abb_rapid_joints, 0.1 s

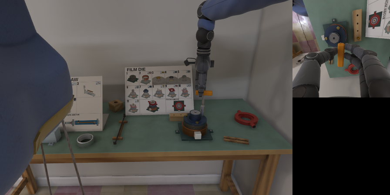R joints 84 69 -97 102 -79 -5 127, 667 -551 1038, -1 0 -100, 100 -7 -1, 14, tips 0 -19 176, 15 16 178, -15 17 177. Torso joints 912. Base. Camera -254 -435 1410, 90 15 -41, 15 -99 -4
MoveAbsJ [84.3,69.3,-96.9,102.0,-78.9,-4.7,126.6], vmax, fine, tool0;
g_MoveTo 13.8;
Set_thumb [0.0,-19.5,176.0];
Set_index [15.2,16.4,177.6];
Set_middle [-15.2,17.2,177.3];
Set_torso [912.4];
Set_base [0.0,0.0,0.0];

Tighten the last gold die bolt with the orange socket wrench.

MoveAbsJ [82.8,69.3,-95.5,101.9,-79.2,-5.2,124.5], vmax, fine, tool0;
g_MoveTo 0.0;
Set_thumb [0.0,4.0,165.4];
Set_index [15.2,-1.9,170.3];
Set_middle [-15.2,-2.7,168.7];
Set_torso [913.8];
